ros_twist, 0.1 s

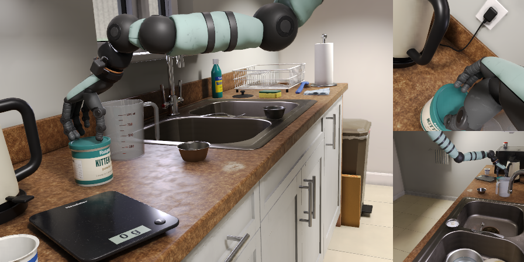R 539 380 247, 1 0 -100, 100 8 1, 51, tips 15 14 124, 23 80 126, 5 81 126, -14 80 122, -35 80 109. Base. Camera -71 1044 429, 45 -87 -21, -89 -44 -6

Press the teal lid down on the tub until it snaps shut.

twist: {linear: {x: -0.001, y: 0.008, z: 0.132}, angular: {x: 0.00, y: 0.00, z: 0.00}}
gripper: {position: 0.046}
thumb: {thumb_x: -0.015, thumb_y: -0.070, thumb_z: 0.010}
index: {index_x: 0.000, index_y: 0.008, index_z: 0.010}
middle: {middle_x: 0.000, middle_y: 0.016, middle_z: 0.003}
ring: {ring_x: 0.000, ring_y: 0.000, ring_z: 0.000}
little: {little_x: 0.000, little_y: 0.000, little_z: 0.000}
cmd_vel: {linear: {x: 0.000, y: 0.000}, angular: {z: 0.00}}
